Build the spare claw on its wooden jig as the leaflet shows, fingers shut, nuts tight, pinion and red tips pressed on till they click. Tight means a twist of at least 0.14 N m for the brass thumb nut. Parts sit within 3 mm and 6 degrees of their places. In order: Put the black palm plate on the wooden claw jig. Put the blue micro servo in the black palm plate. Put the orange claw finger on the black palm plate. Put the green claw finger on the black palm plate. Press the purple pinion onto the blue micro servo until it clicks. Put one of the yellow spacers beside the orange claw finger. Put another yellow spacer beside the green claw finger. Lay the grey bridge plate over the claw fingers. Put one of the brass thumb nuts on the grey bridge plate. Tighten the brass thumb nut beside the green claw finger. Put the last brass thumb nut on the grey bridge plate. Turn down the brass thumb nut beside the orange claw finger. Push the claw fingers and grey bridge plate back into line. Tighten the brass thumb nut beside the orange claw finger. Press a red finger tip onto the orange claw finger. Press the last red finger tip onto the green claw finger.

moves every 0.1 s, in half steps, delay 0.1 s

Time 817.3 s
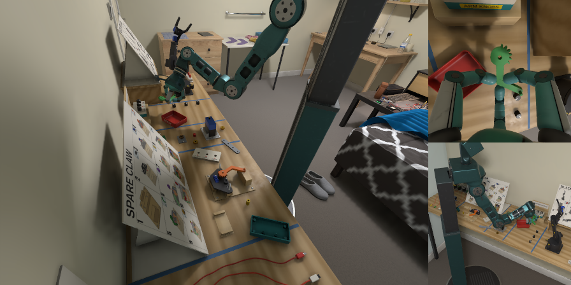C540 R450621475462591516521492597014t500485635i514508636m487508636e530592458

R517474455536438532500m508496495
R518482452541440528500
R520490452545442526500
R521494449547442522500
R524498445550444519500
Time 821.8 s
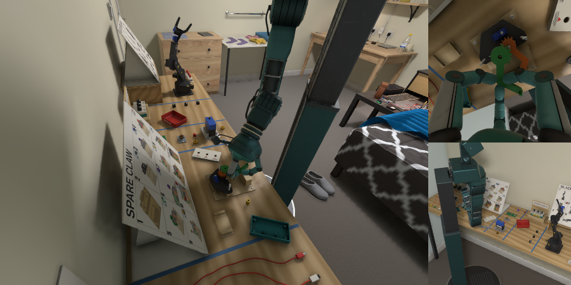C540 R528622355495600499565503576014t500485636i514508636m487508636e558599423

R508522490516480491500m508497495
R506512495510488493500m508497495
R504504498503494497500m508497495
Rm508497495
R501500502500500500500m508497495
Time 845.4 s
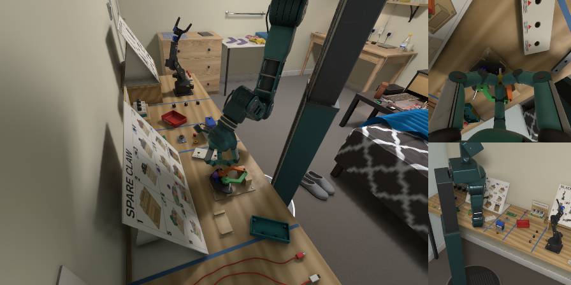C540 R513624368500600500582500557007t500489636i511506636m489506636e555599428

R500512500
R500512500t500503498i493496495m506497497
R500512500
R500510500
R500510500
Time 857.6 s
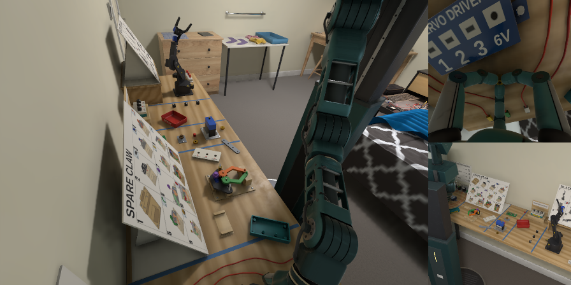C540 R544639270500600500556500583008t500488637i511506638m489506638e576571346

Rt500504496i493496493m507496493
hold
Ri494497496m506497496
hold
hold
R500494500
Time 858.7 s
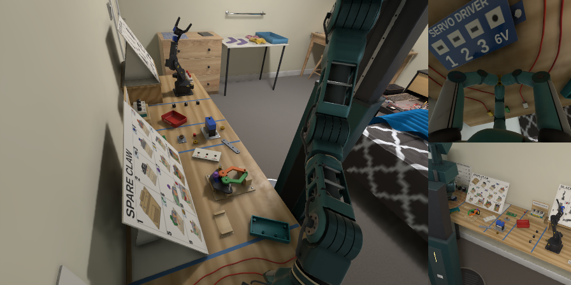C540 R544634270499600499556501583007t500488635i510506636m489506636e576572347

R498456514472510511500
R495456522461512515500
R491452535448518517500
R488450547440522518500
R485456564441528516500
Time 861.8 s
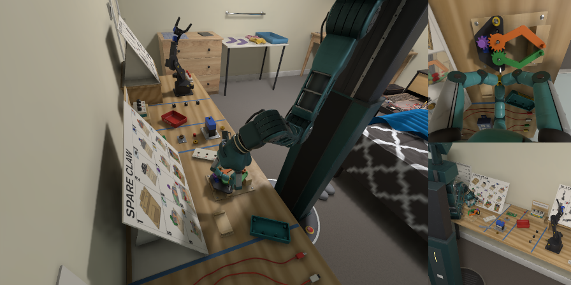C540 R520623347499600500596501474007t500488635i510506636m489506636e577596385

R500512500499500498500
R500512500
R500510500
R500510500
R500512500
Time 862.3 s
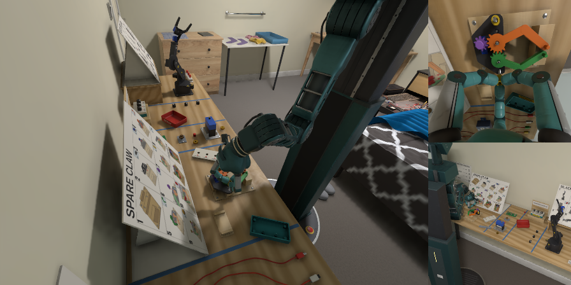C540 R520626347500600500596500474007t500488635i510506636m489506636e578596386

R500512500
R500510500
R500510500
R500512500i495496496m505496496
R500512500
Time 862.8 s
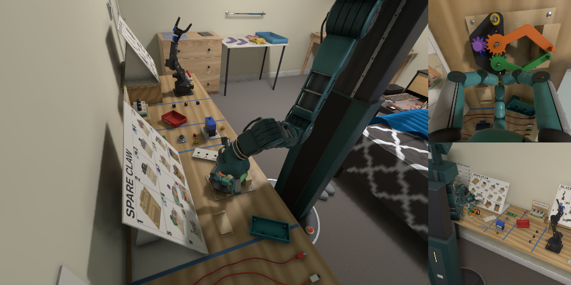C540 R520629347500600500596500474007t500488635i510506636m489506636e579596387

R500512500
R500508500
R500504500
Ri495496496m505496496
Ri495496496m505496496
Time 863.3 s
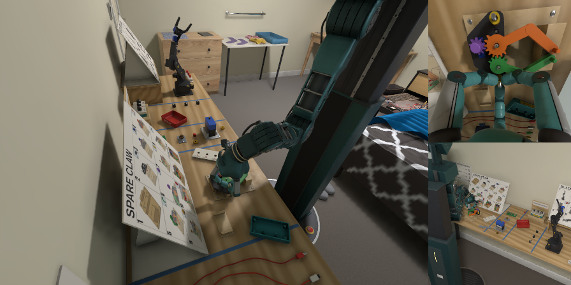C540 R520631347500600500596500474007t500488635i510506636m489506636e579597387

Ri495496496m505496496
Rt500502499i497498498m503498498
Rt500501500i499500500m501500500
R500498500t500499500i501500500m499500500
Rt500498500i501501500m499501500
Rt500497499i502501499m498501499
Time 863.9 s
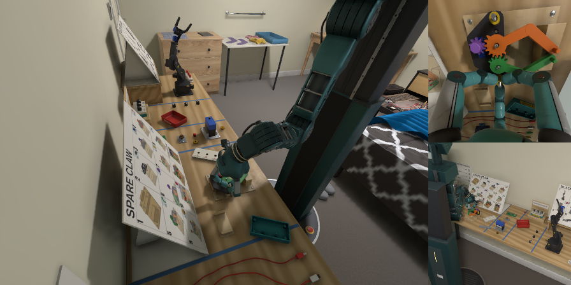C540 R520631347500600500596500474009t500487636i511507636m488507637e579597387

Rt500497499i503501499m498501499
Rt500492500i508505500m492504500
Rt500487501i512507501m488507501
Rt500488501i511506501
Rt500492501
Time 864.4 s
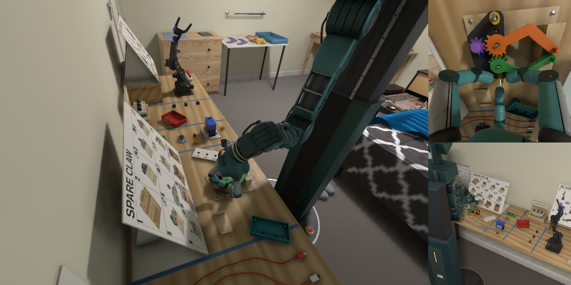C540 R520631347500600500596500474030t500476636i520511636m480512636e579597387

Ri505503501m497502500
Ri505503501
hold
R501498502i505503501
R501484502
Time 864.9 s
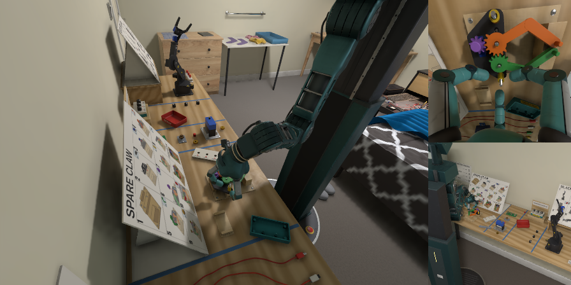C540 R520631346500600499596500474040t500471636i524514635m475514637e579597387

R502462504i505503502
R499448507492502512500i502501501
R497450512478504530500i499499500
R495462524466508546500
R492474541460510558500i498499500
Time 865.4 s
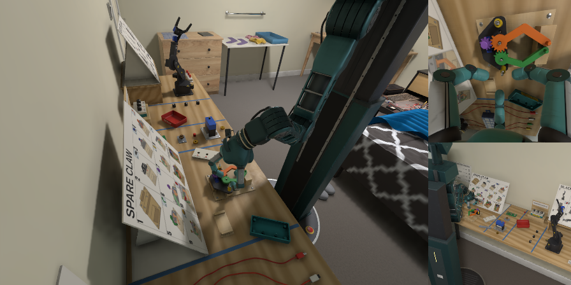C540 R519620348485598489595511471043t500471636i527516637m475514637e582598390

R490482566467512554500
R486488594482516543500
R484492615498520529500
R485496621513522514500
R491498625522520505500
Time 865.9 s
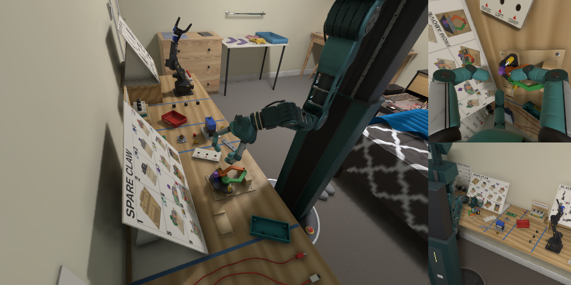C540 R515616371447582479580540455042t500471636i526515637m475514637e605600413

R500500625526516499500
R509506617527510486500
R515512596522504470500
R518526579514496454500
R522546569509490441500
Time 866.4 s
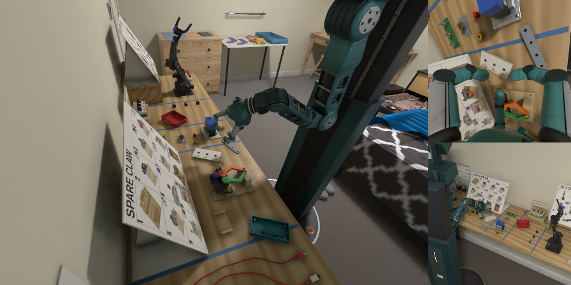C540 R517618402459591501582538456042t500471636i526515637m475514637e613599412

R520554554504490441500
R515550539500492452500
R510536522499494468500
R506520508
hold
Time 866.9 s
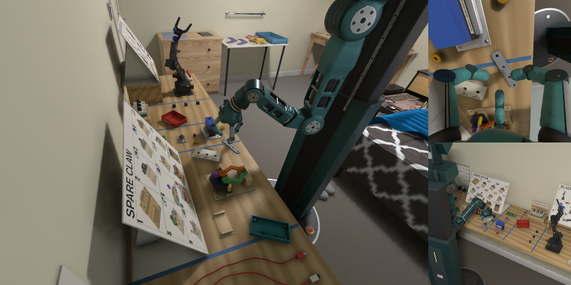C540 R522630413500600500593501463042t500471636i526515637m475514637e599601407

R502500499500500500500
R500500500
hold
hold
R500518500500502500500
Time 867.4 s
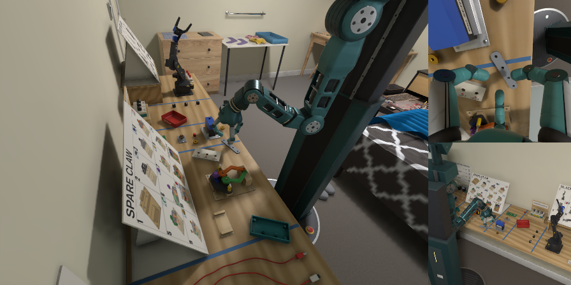C540 R522631413500600500593500463042t500471636i526515637m475514637e599601407

R501536502
R501544502500502500500
R501544502
R500534500
R500522500
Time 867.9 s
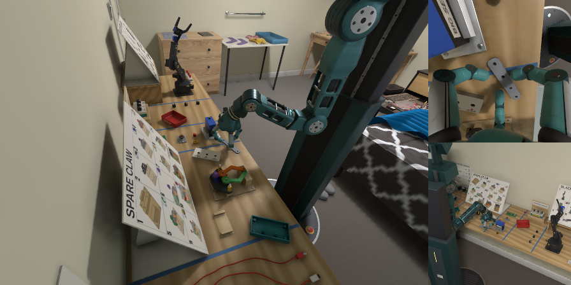C540 R522640413500600500593500462042t500471636i526515637m475514637e602601407

R500510500500500500500
hold
hold
Rt500505500i496498500m504498500
hold
Ri496498500m504498500
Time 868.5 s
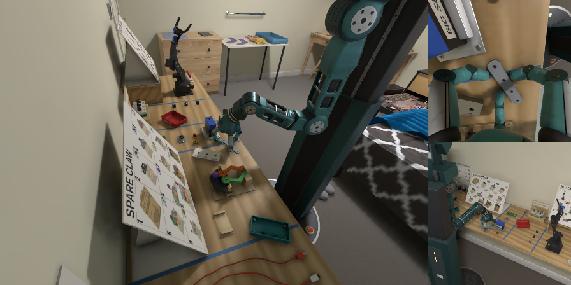C540 R522642413500600500593500462040t500471636i525515636m475514636e602601407

Rt500503500i496498500m504498500
Ri496498500m504498500
Rt500503500i496498500m504498500
Rt500503500i501500500
Rt500499500i499500500m501500500
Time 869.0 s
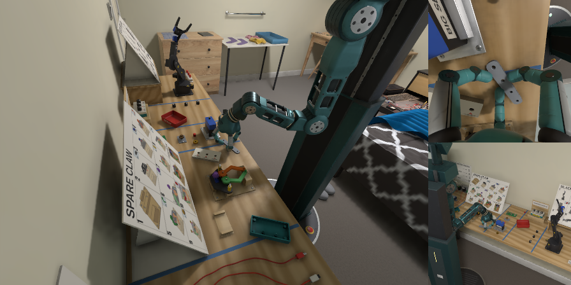C540 R522642413500600500593500462028t500478636i520512636m481511636e602601407

Rt500500499i497498498m503498498
Rt500501498i494497497m504498497
hold
Rt500503499m504497498
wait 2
R500494500
R500488500
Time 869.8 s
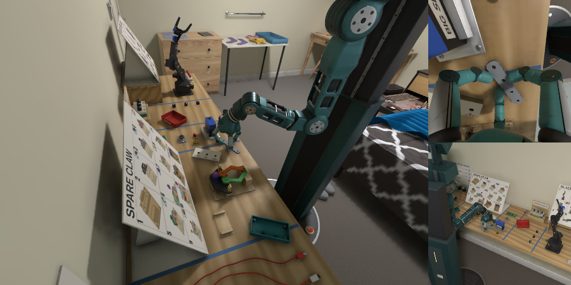C540 R522642413500600500593500462026t500478635i520512636m483510636e602601407

R500482500t500501499
R499474498501502502500
R491454491501506517500
R485436481503510536500
R482432469501516550500
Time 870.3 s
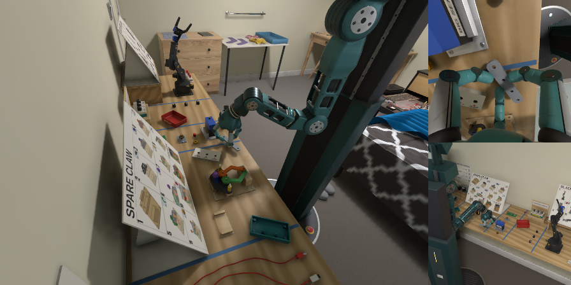C540 R521635412495600501592505460026t500479635i520512636m483510635e603601407

R477434460497520556500
R475442450492520554500
R475452439484516547500
R477468416473514532500
R481484395465510514500
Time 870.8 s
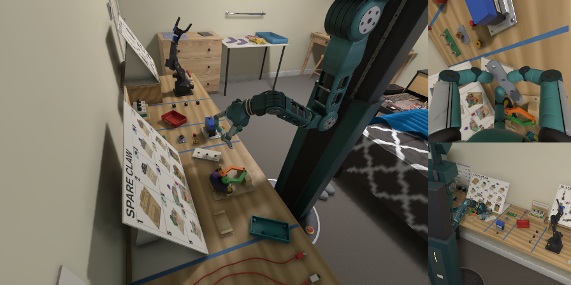C540 R514617398448585499570542443026t500479635i520512636m483510635e611600414

R488496382462506504500
R495506382466504493500
R499508395483504472500
R500508417500504452500
R501518440516502438500
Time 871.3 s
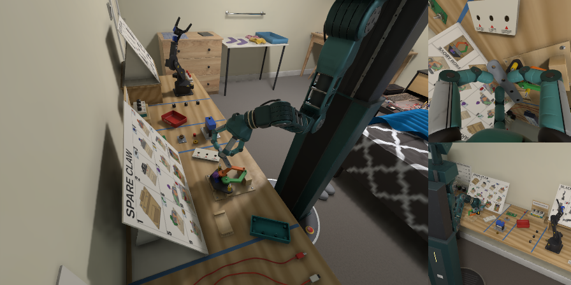C540 R512617368454587482568521430026t500479635i520512636m483510635e592601402

R502528460527500433500
R501528478525500445500
R501526488519500459500
R503518497512500477500
hold
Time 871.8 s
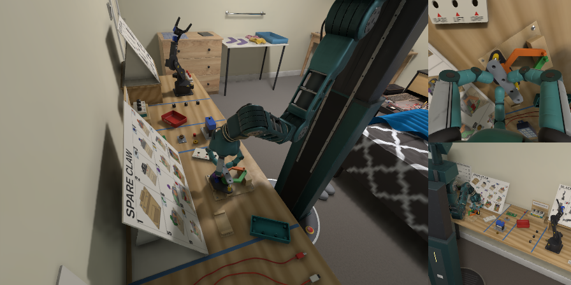C540 R513624361499600500572501431026t500479635i520512636m483510635e573595387

R500500500
R500500500500500500500
hold
hold
hold
R497500499498498501500
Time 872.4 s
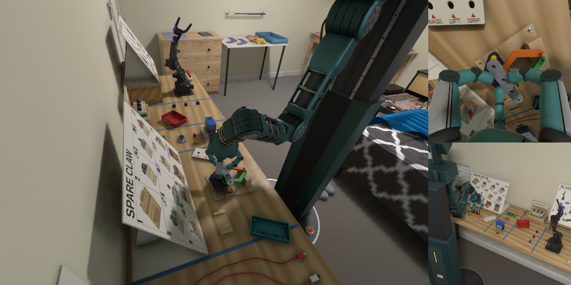C540 R514625361502600502572500431026t500479635i520512636m483510635e572594386

R497502499496496502500
R498502501496496502500
R498502501
R500506500
R500510500
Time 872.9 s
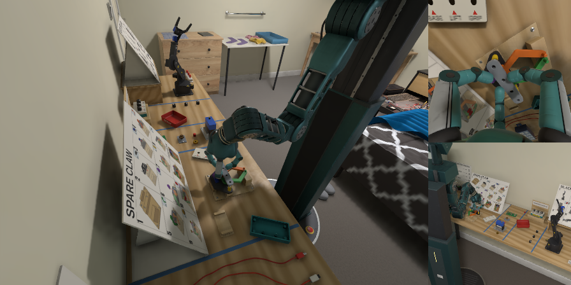C540 R513626361501600500574499433026t500479635i520512636m483510635e573594387

R500512500
R500512500
R500514500
R500514500
R500512500
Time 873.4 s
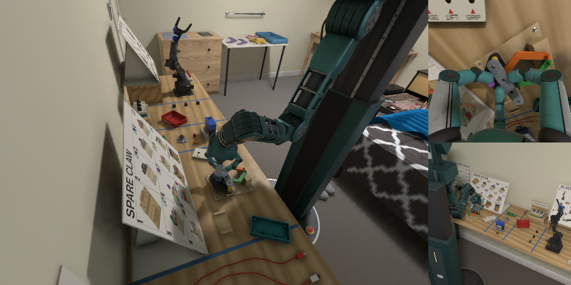C540 R513628361502600500574499433025t500479635i520512635m484509635e573595387

hold
hold
hold
Rt500500501i495497499m501499499
R499500498t500497501i499499500m497501500
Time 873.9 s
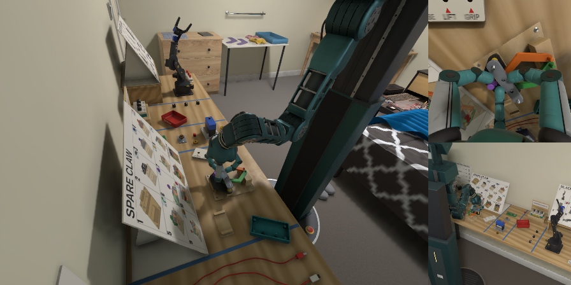C540 R513630361501600500574499433025t500479635i520512635m484509635e574595388

Rt500494502i503502501m493504501
Rt500493501i504502500m493504501
Ri504502500m494504501
hold
Rm499501500
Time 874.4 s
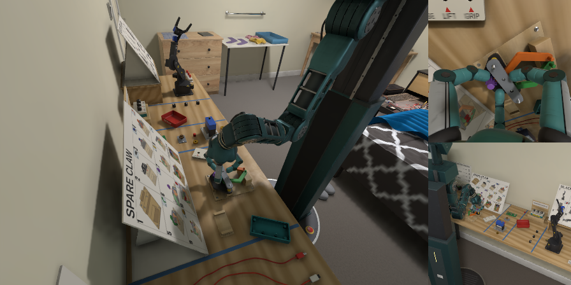C540 R513630361502600500574499433038t500472636i524514636m477514636e574595387

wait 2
R500498500i499500500
R500484500
R500466500
R500458504492500512500
R499458513483502534500
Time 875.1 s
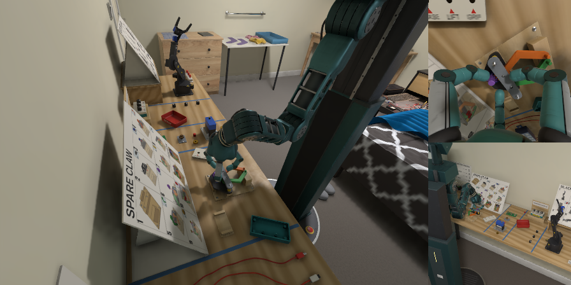C540 R513626361501600500574499433039t500472636i524514636m476514636e573595387

R496464526476504553500
R492470536471504566500
R483478554475504566500
R468486576485508559500
R456494592498512545500
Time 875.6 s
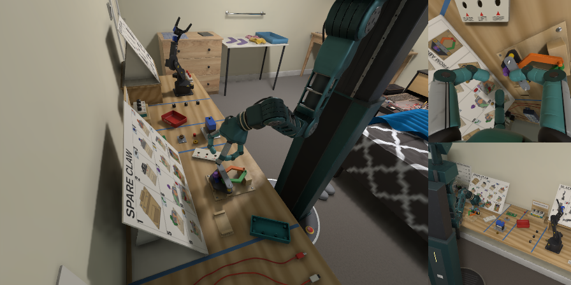C540 R509616370451585480566521428039t500472636i524514636m476514636e598601407

R449498605511514524500
R442502614517514508500
R440504615518516501500
R445510606519514483500
R453520589515512456500
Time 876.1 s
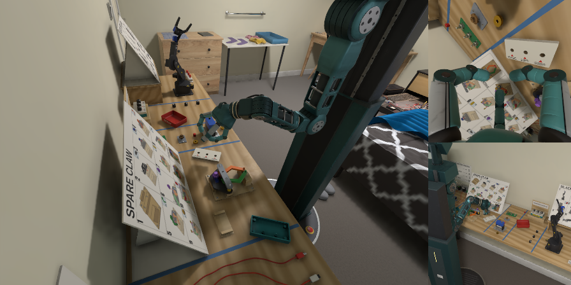C540 R494616399439579495554537424039t500472636i524514636m476514636e596601406

R460534566508508435500
R466550546503504424500
R478552530500504432500
R488542517497504451500
R497528508498502472500
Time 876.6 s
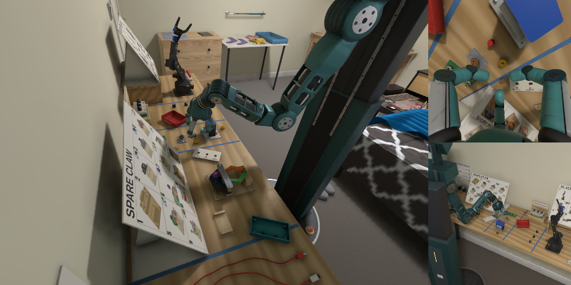C540 R487627413487599501563509423039t500472636i524514636m476514636e567595404

R500514504500500489500
R501506502501500497500
hold
R499500498
hold
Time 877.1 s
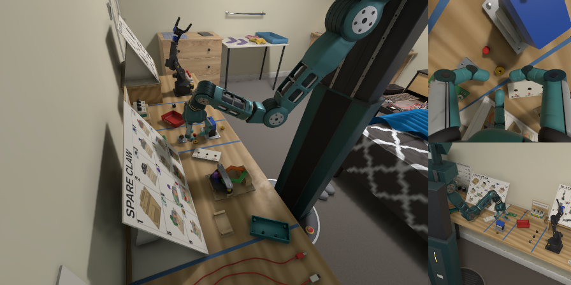C540 R487631414501600500563500422039t500472636i524514636m476514636e561592405

hold
R502504499t500505500i496498500m504498500
R502508499
R500512500i496498500m504498500
R500512500t500499500i499499500m501499500
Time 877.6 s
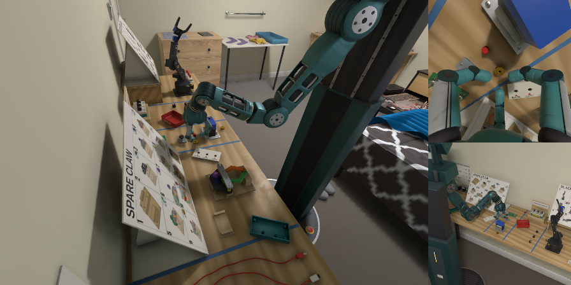C540 R487632414500600500563500422031t500476636i521512636m479512636e561593404

R501512502t500501499i497498498m504498498
R501514502t500499500i499500500m501500500
R502522499t500501500i497498499m503498499
R502532499t500502501i500500501m500500501
R500532500t500502500i499499500m502499500
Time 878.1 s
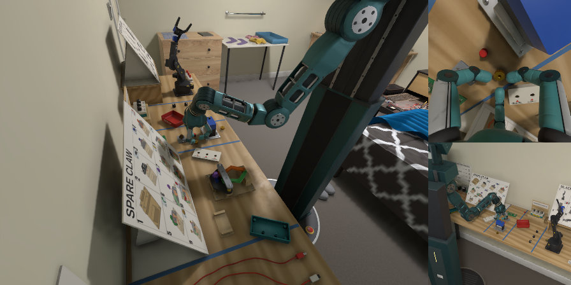C540 R487637414500600500563500422027t500476636i518511635m482511636e562593405

R500524500t500501500i501501501m499501501
R500512500
R500504500
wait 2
Rt500503500i497498500m503498500
Rt500505500i496498500m504498500
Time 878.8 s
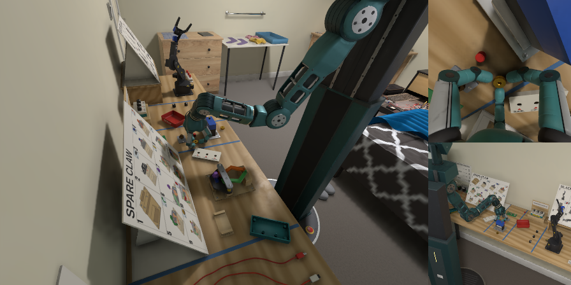C540 R487641414500600500563500422027t500478636i519511636m481511636e563594405

Rm504498500
Rt500504500i496498500m504498500
Rt500499500i496498500m504497500
Rt500500499i499499499m502499499
Rt500502498i496498497m504498497
Rt500505497i494497495m506497495
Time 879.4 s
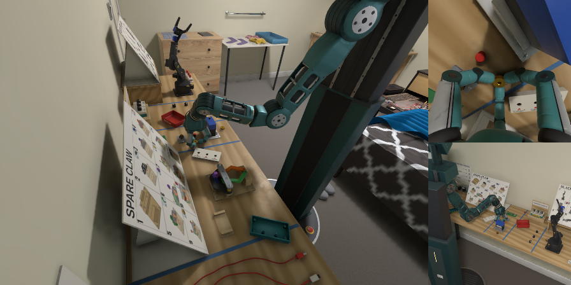C540 R487641414500600500563500422019t500481636i515509637m485509637e563594405

hold
hold
R500494500
R500488500
R500480500
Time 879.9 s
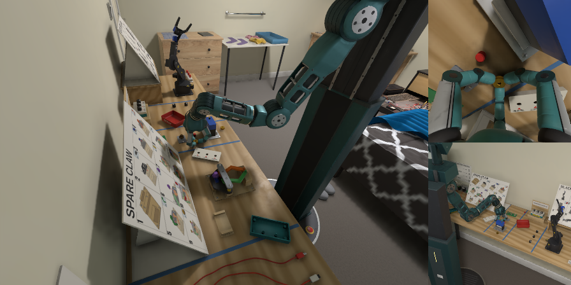C540 R487641414500600500563500422017t500482635i515508636m486508636e563594405

R500476500499500503500
R501460497499498513500
R505446496501494526500
R509434487500488544500
R515426476501480555500
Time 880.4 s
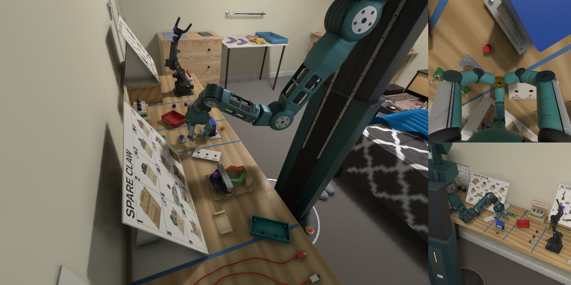C540 R487630413486599500565509424017t500482635i515508635m486508636e567595405

R522422457501470546500
R527424439504458533500
R528450421510450522500
R530478412515448518500
R528492421514454527500
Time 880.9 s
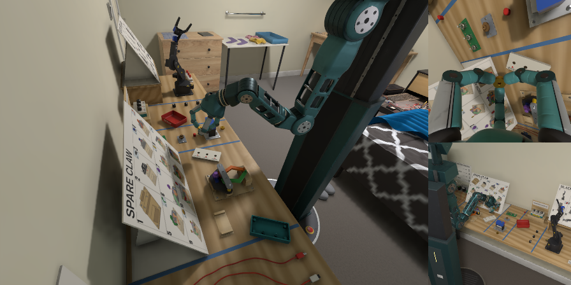C540 R494612395454588492581538456017t500482635i515508635m486508636e591601405

R524496441512462536500
R518500461509474533500
R510500478505484526500
R504502489502492514500
hold
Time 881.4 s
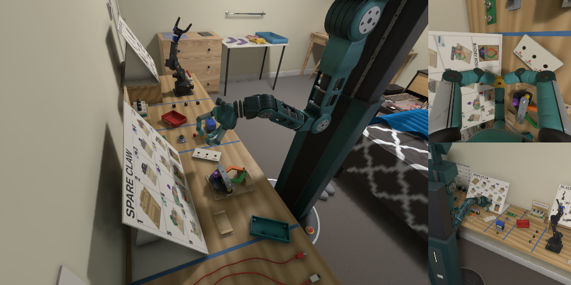C540 R497611386436576487576561477017t500482635i515508635m486508636e605601410

Ri495496497m505496497
Ri495496497m505496497
Ri495496497m505496497
R500492500i495496496m505496496e500494500
R500482500i495495496m505496496e500482500
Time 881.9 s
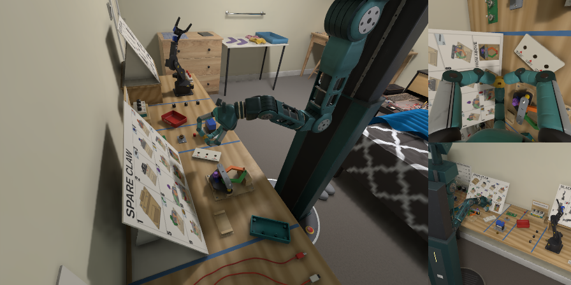C540 R497611385436575487576561477017t500483635i515508636m486508636e607600410

R500470500i495495496m505496496e500468500
R500460500i495495497m505496497e500460500
R500450500i495495497m504496497e497458499
R500446500i495495497m504496497e497458497
R500452500i495495497m504496497e497458499
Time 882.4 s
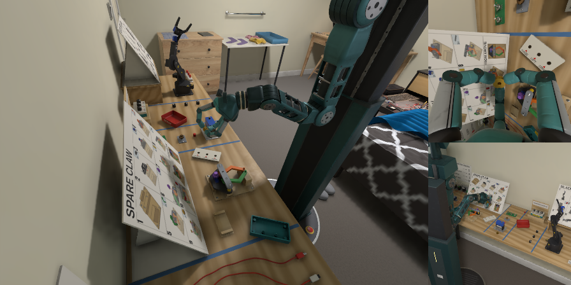C540 R497601385435575486576561477017t500483635i514508636m486508636e606592410

R500458500i495495496m504496496e500458500
R500460500i495495496m504496496e500458500
R500460500i495495496m504496497e500458500
R500458500i496495496m504496497e500458500
R500458500i496495496m504496497e500458500
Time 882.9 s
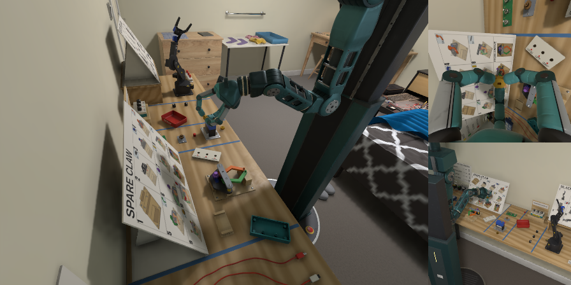C540 R497588385436575487576561477017t500483635i514508635m486508635e606578410

R500460500i496495497m504496497e500458500
R500458500i496495497m504496497e500458500
R500458500i496495497m504496497e500458500
R500458500i496495497m504496497e500458500
R500458500i496495497m504496498e500458500
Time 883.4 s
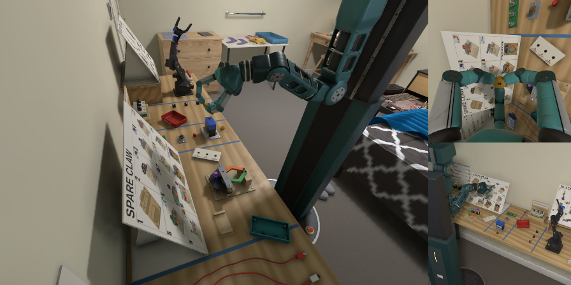C540 R497577385436575487576561477017t500483635i514508635m486508635e606569410

R500462500i496495497m504496498e503458501
R500472500i496495497m504496497e505458502
R500486500i496495497m504495497e505474502
R500494500i496495497m504495497
Ri496495497m504495497
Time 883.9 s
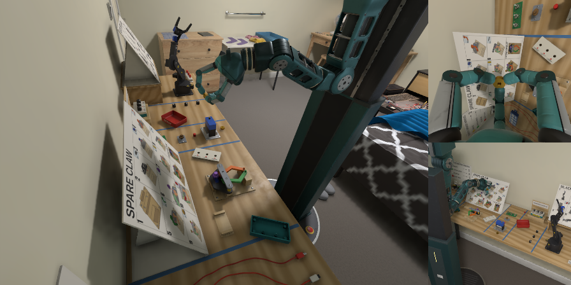C540 R497570385436575487576561477017t500483635i514508635m486508636e607559410

R500498500i496495497m504495497
Ri496495497m504495497
Ri496495497m504495497
Ri496495497m504495497 B499500496
Ri496495497m504495497 B496500485
Ri496495497m504495497 B494500476
